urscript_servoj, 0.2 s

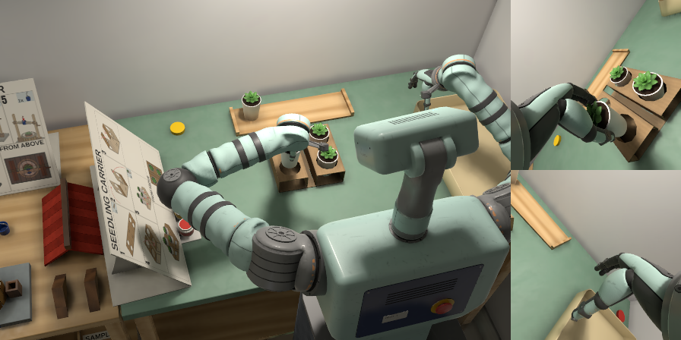R joints 41 52 -12 106 79 -105 61, 555 -306 159, 0 0 -100, 100 5 0, 77, tips 13 -6 105, 18 84 106, 3 84 105. L joints 69 48 -59 119 74 -100 98, 486 73 135, 0 0 -100, -97 25 0, 48, tips 12 -6 105, 17 -66 105, 3 -68 105. Torso joints 233. Base. Camera -426 414 1363, 57 -15 -81, -24 -97 1
servoj([0.7106, 0.9115, -0.2047, 1.8456, 1.3704, -1.8240, 1.0621]) # right
rq_move(12) # right
set_thumb([0.013, -0.006, 0.105]) # right
set_index([0.018, 0.084, 0.106]) # right
set_middle([0.003, 0.084, 0.105]) # right
servoj([1.2029, 0.8311, -1.0272, 2.0796, 1.2852, -1.7397, 1.7069]) # left
rq_move(103) # left
set_thumb([0.012, -0.006, 0.105]) # left
set_index([0.017, -0.066, 0.105]) # left
set_middle([0.003, -0.068, 0.105]) # left
set_torso([0.233])
set_base([0.000, 0.000, 0.0000])

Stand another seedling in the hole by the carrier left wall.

rq_move(11) # right
set_index([0.018, 0.083, 0.106]) # right
set_middle([0.003, 0.085, 0.105]) # right
servoj([1.1932, 0.8266, -1.0311, 2.0760, 1.2696, -1.7327, 1.7032]) # left
rq_move(148) # left
set_thumb([0.012, -0.015, 0.105]) # left
set_index([0.017, -0.061, 0.105]) # left
set_middle([0.003, -0.065, 0.105]) # left
set_base([0.000, 0.000, 0.0001])
